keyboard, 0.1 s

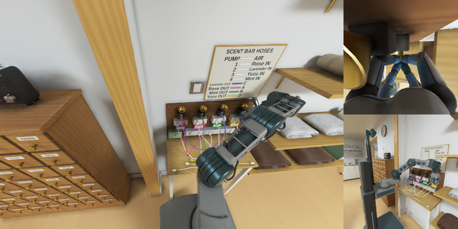R 511 582 587, -15 94 30, 71 32 -63, 6, tips 0 -14 156, 15 0 157, 0 11 158, -8 0 157. Base. Camera 810, 0 66 75, 100 0 0

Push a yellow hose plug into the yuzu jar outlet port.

> s2 x6
